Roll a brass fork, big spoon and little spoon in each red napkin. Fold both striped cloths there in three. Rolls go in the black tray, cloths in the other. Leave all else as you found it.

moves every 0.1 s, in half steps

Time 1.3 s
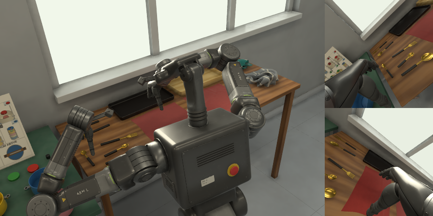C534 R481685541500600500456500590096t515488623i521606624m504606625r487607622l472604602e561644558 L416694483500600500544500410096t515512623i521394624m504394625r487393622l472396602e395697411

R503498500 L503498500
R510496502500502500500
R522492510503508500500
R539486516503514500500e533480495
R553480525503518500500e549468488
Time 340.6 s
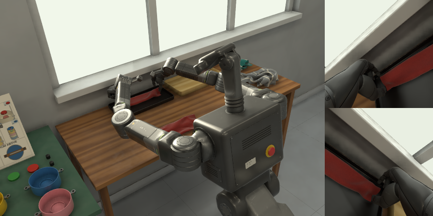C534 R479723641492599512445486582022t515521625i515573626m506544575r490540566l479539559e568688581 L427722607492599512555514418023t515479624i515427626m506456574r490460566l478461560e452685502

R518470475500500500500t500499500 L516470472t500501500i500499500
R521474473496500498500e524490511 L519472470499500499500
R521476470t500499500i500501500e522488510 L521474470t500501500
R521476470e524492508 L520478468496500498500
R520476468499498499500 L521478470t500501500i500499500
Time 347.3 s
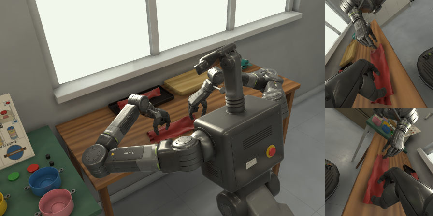C534 R530721559500600500407500464025t515519625i515574626m506544575r490540566l479539559e624696584 L487722536500600501424501435025t515481624i515425626m506456574r490460566l478461560e430692456

R505518488500470500500 L510514493500532500500
R503516489500474500500e494504503 L510512493500530500500
R502510490500478500500 L509510495500524500500
R502506493500484500500 L504508496500516500500
L503502497500508500500
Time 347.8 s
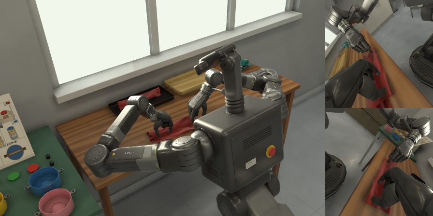C534 R530725557500600500415500447025t515519625i515574626m506544575r490540566l479539559e623698585 L489725535501600501413501451025t515481624i515425626m506456574r490460566l478461560e431695459

hold
hold
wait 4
R500500497
hold
hold
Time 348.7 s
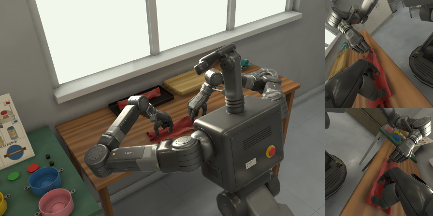C534 R530725557500600500416500446025t515519625i515574626m506544575r490540566l479539559e623698584 L489725535500600500412501452025t515481624i515425626m506456574r490460566l478461560e431695459

hold
R500500500 L501500499
R500502500 L501504499
R499506499 L501508499
R499510496 L500510500
R499512496 L500512500
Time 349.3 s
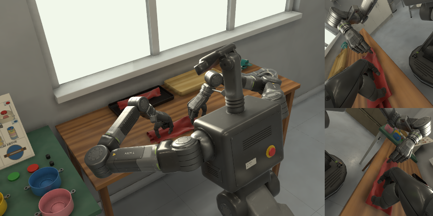C534 R530727557500600500416500447025t515519625i515574626m506544575r490540566l479539559e622699584 L489727535500600500412501452025t515481624i515425626m506456574r490460566l478461560e431696459

R499512496 L501514499e501500499
R497512497 L501514499
R497512497 L500510500
R497510497 L500510500
R499506499 L501506501
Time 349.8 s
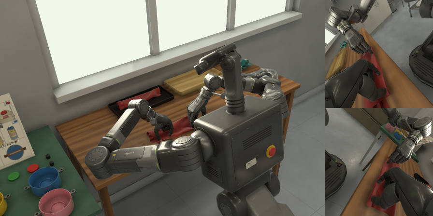C534 R529730557500600499416500446025t515519625i515574626m506544575r490540566l479539559e622700584 L489730535500600500412501452025t515481624i515425626m506456574r490460566l478461560e432697459

hold
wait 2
L500498497
R501500499 L500500497
hold
R501502499 L501502499
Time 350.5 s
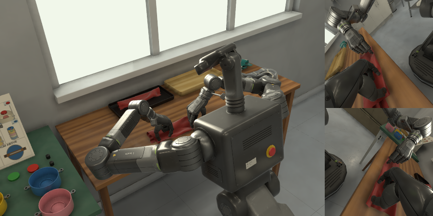C534 R529731557500600500416500447025t515519625i515574626m506544575r490540566l479539559e622701584 L489731535500600500412501452025t515481624i515425626m506456574r490460566l478461560e432697459

L501502499
R500502497 L501502499
R500502497 L501502499
L501502499
R501500499 L501502499
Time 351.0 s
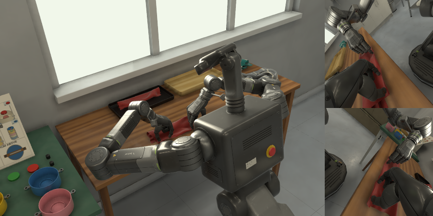C534 R529732557500600500415500447025t515519625i515574626m506544575r490540566l479539559e622701584 L489732535500600500412501452025t515481624i515425626m506456574r490460566l478461560e432698458

R501502499 L501502499
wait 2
Rt500501500 Lt500499501i499501500
Lt500499500
Rt500502500i499498500 L501502499
R499500499t500504499i500495499m500500499 L503502500t500496499i500504499
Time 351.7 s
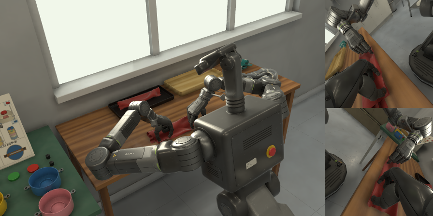C534 R529732557500600500416500447025t515519625i515574626m506544575r490540566l479539559e622701583 L489732535500600500412500452025t515481624i515426626m506456574r490460566l478461560e432698459

R497500497t501508499i501491499m500500497r500501498l500500498 Lt501492499i501508499m500500497r500500498l501499498
Rt501508499r500500497 L503500500t501492499i501508499r500500497
Ri500494499m500500497l501500497 Lm500500497l501499497
R500500497t500505499i500495499m500500497r500500497 Lt500495499i500505499m500500497r500500497
R499500496t500503500i500497500m500500497r500500497l501500498 L503500500t500496500m500500497r500500497l500500498
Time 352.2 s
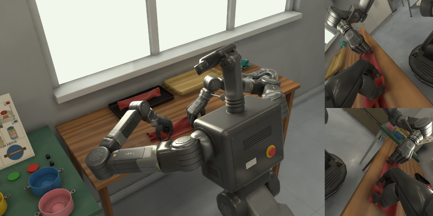C534 R529732556500600500416500447012t516527623i516565625m506544570r490540563l479539557e622701584 L489732535500600500412500452013t516473623i516434624m506456570r490460563l479460557e432698459

Rt500501500i500499500m500500497l500500498 Li500504500m500500497l500500498
Rr500501498l500501498 Lt500499500i500501500m500500497r500500497l500500498
Rl500501499 Lr500499498l500499498
Rm500500501r500501501l500500501
Rt500499501i500501501m500500502 L501500499t500500501m500500501r499499501l500500501
R499500499t499498501i499503501m500500507r500500506l500499505 Lt499503501i499497501m500500508r500501507l500502506
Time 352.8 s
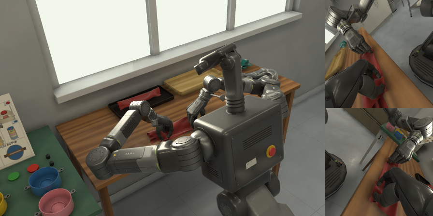C534 R528732556500600500416500446011t515528624i516565625m506544569r490541561l479540556e622702584 L490732536500600500412501452010t515471623i516436624m506457567r490459560l479460555e432698459

Rm500500506 L503500500i499496501m500500504r500501503l500501503
R499500499i499501500 L503502500t500502501i500497501m500500506r500501505l500501504
R499500499t500500501r500500501 L503502500t500499500i500501500m500500502r500500502
Ri500498500 Lt500494499i501506499m500499500r500499500l501500500
R499502499t500502500i500497500 L503500500t500493499m500500497r500500497l501499497
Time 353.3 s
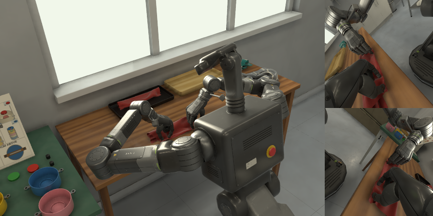C534 R528732556500600500416500446012t516527625i515566626m506543574r490541566l478539560e621702584 L490732536500600500412500452008t515470624i516436625m506456572r490459565l479461559e432698460

R497502497t500507498i501492498m500500498r500500498l501500498 Lm500500497r500500497
R497500497t500508498i501492498m500500497r500500497 L503500500t500496499i500503499m500500497r500500497l501500497
Rt500506499i501495499m500500497l501500497 L501500499m500500497r500500497l500500498
Rm500500497r500500497 Lt500498500i500502500m500500497l500500498
R501498499m500500497r500500497l500500498 Lm500500497r500500497l500500498
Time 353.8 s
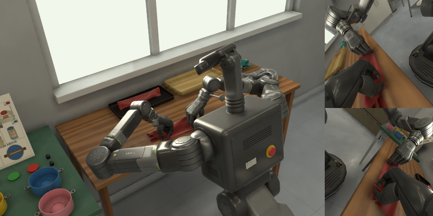C534 R528732556500600500416500446002t516534623i516559624m507544570r490540562l479539556e620702584 L490732536500600500412501452001t515464623i516440624m507457568r491460560l479460554e432698460

Rt500499500i500501500m500500497l500500498 Lm500500497l500499498
R501500499r500501498l500501499 Lm500499498r499499499
Ri499501501m499500500r500501500 L501502499t500501500i499500500m500499500r499498500l500499500
R501502499t500498501i499501501m500500501r500500501l500500501 Lt500502501i499499501m500500502r500499501l500500501
Rm500500502r500500502 L501500499i499498501m500500503r500500502l500500502
Rm500500503l500499502 Lt500502501m500501503r500500503l501501502
Rt500499501r499500502 Lt500501501m500500503r500500503l501501502
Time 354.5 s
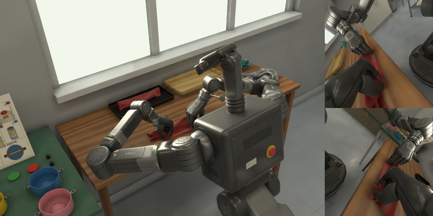C534 R528732556500600500416499446002t515534623i516560625m506543569r491541562l479540556e621702584 L491732536500600501412501452001t515465623i516440625m507456568r490459560l478460554e432698460

Ll501501502
Rm500500501l500500501 Lm499500502r500501502l500500502
Rr500500501 Lm499500502
Rm500500501 Ll500500501
Lr500500501
R499500499t500498500i500501500m500500501r500500501l501500501 Lt500503500m500500502r500500501l500500501
Rm500500502r500500502 Lr500500502l500500502
Rl500500502 L503500500m500500502r500500502
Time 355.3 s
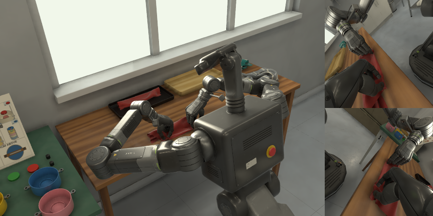C534 R528732556500600500416500446003t515534624i516560625m506543573r490541565l479539558e620702584 L491732536500600500412501452002t515465624i516440625m506457572r490460564l478460558e432698460

R500500497l500500501 Lt500501501i500501501
Rt500503500i500496499m500500499r500500499 Lt500498500i500502500
Rt500506499i501494498m500500497r500500497l501500497 Lt501494499i501505499m500500497r500500497l501500497
R499500499 Lt501493498i501506498
Rm500500497r500500497 Lm500500497r500500497
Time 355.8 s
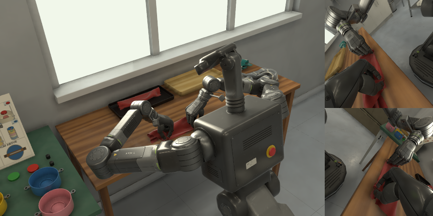C534 R527732555500600500416500446000t515538623i516556624m506543571r490541563l479539557e620702584 L491732536500600500412501452000t516461623i516444624m506456571r490460564l479461557e432698460

Ri500498500m500500497r500500497l501500498 L503500500m500500497r500500497l500500498
R500500497m500500497l500500498 Lm500500497r500500497l500500498
Rm500500497r500500497l500500498 Lm500500497l500500498
Rt500502499i500497499m500500497l500500498 L501500499m500500497r500499497l500499498
Rm500500497r500501498l500501498 Lm500500497l500499498
R501502499m500501498r500501498 L501502499
Rm500501498l500501499 Lm500499498r499499499l500499499
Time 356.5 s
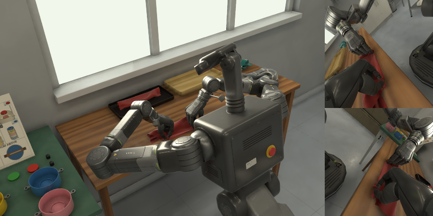C534 R527732555500600500416500446000t515538623i516555624m507544566r490541559l479540553e620702584 L491732536500600500412501452000t516461623i516445624m506456566r490459559l478459553e432698461

Rr500501499l500501499
Lr500499499
R500500500 L501500499r500499499
hold
hold
R500500497
L503500500
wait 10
R500496500501500501500t501505499i501496499r500501499 L499496499t500495499i500504499l500500499
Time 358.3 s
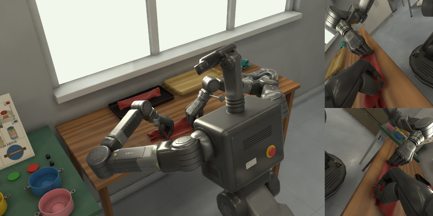C534 R527732555500600500416500447000t515538622i516554624m507545564r490542558l478541552e620702584 L491732537500600500412501452000t516461623i516445624m506455564r490458557l478459552e433698461

R500490500m500500499l500501499 L499490499m500500499r500499499
R500480500503500503500 L499482501503500500500
R501472499504498504500t500505499i500495499r499501499 L499474501504500502500t500494498i501506498m500500499
R501468501506498503500m500500499 L496470501506500503500m500500499r500500499
R500468506506500503500t501506498i501494498 L496468501506500503500
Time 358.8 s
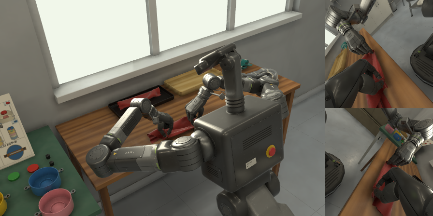C534 R527728555497600502416499446000t515539623i516554624m507545563r490543556l478542551e620700584 L491728537500600503412501452000t516460623i516445624m506455563r490457556l478459552e432697461

R497468508506502503500t501507498 L494468505
R495468512504504502500i501493498 L491470508504498502500
R494468514504504502500 L490470509506496503500
R492472515503504503500 L488472511
R492472515503504503500 L487474512503496503500
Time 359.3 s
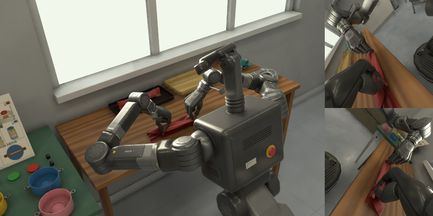C534 R525720559495600506415499448000t515540623i516555625m507545563r489543556l478542551e618697586 L488721539497600506413501451000t515460623i516445624m506455563r490457556l478459551e432694462

R492474518504504502500t501507498 L487476515503496503500
R491476519506504503500 L487476515506496503500
R489480521507504505500i502491497 L485478516507496505500
R488482522510502505500 L484482518508498506500
R486484523510502505500t501507498 L485484519510500508500
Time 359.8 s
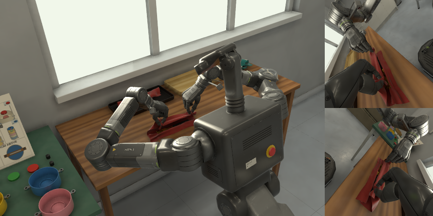C534 R522715564493599511413499451000t515540623i517556625m507545563r489543556l478542551e616695587 L484716544494599511414501448000t515459623i516444625m506455563r490457556l478459551e432691464

R487486525511502506500 L483486520511500506500
R487488525511504506500 L483488520511500506500
R488488522510502505500 L482488519510500505500
R488490519508502503500 L485490516508500506500
R492492515508502503500 L488492514507500505500
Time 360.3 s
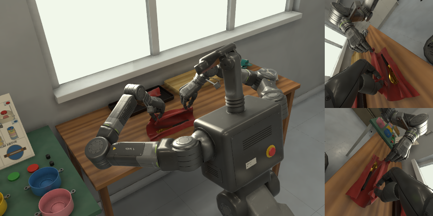C534 R518712570489598519412499452000t515541623i517556626m507545563r489543556l478542551e614693587 L480713550490598519414501449000t515459623i516444625m506455563r490457556l478459551e432690465

R495494512 L492494510506500503500
hold
hold
R501498499
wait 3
R500500503 L497500503499498501500
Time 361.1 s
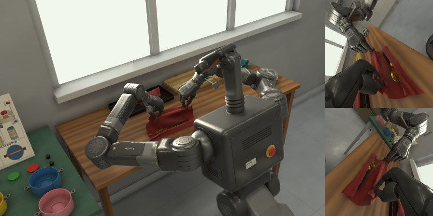C534 R517711572488597521412499453000t515541623i517556626m507545563r489543556l478542551e614693587 L479712551489597521414501449000t515459623i516443625m506455563r490457556l478459551e432690465

R497502508499500499500 L494502505497498500500
R492504515496498498500 L489504512496498498500
R491508519494498497500 L488506516494498497500
R486508523493498495500 L485508519493496495500
R485508525492498494500 L483508520493496495500e505496517
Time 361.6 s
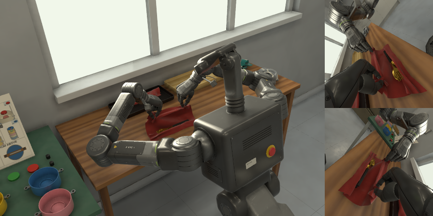C534 R515713575489598518412499452000t515541623i517556626m507545563r489543556l478542551e611694587 L477714554490598518415501447000t515459623i516443625m506455563r490457556l478459551e433691468

R483508526492498494500 L482508522493496495500
R484510528493500495500 L483508523492496497500
R486512526493500495500 L485510522492496497500
R486512526492498494500 L485510522492496497500
R485514525492498494500 L483512520493496495500
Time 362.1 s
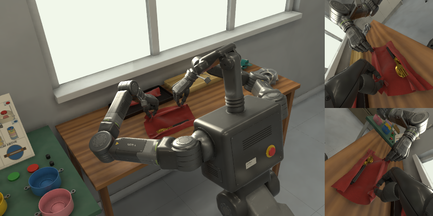C534 R511715582493599511413499451000t515541623i517556626m507545563r489543556l478542551e605695588 L473716560493599511417500445000t515459623i516443625m506455563r490457556l478459551e434690473

R485516525492498494500 L483516520492496494500
R486520523490496495500 L483520520492496494500
R488522522490496495500 L485520519490498495500
R489522521492496494500e475500499 L486520518490498495500
R489522521490496492500 L488520516489498494500
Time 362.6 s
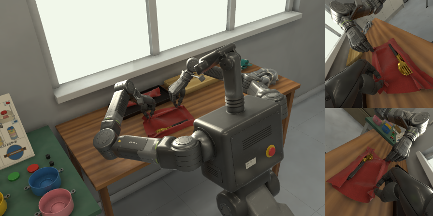C534 R506721588498600502414499448000t515541623i517556626m507545563r489543556l478542551e599696587 L469721565498600503418500442000t515459623i516443625m506455563r490457556l478459551e437692479

R488520522490496492500 L487522515490498492500
R488522522492496494500 L487522515490498492500
R488520522493498495500 L485520516493498495500
R488518522494500497500 L486518518494498497500
R488518522496500498500 L485518519496500498500
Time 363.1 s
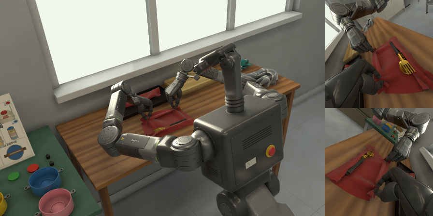C534 R503726593502600495416499447000t515541623i517556626m507545563r489543556l478542551e591696587 L466726570504600496419501441000t515459623i516443625m506455563r490457556l478459551e440693485

R486516523497500497500 L485516519496500498500
R488514522497500497500 L486514518496500498500
R488512519497500497500 L487512515
R492510515 L489508512
R494506511 L491506508499500499500
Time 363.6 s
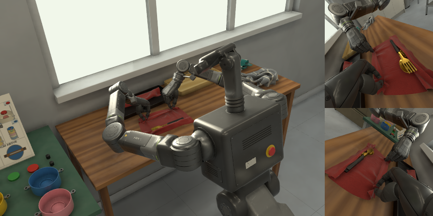C534 R499730598504600492416499446000t515541623i517556626m507545563r489543556l478542551e584696585 L463730574506600493419501441000t515459623i516443625m506455563r490457556l478459551e444693490

R500502506
hold
R503500500 L500498497
hold
hold
R501500501 L497500500
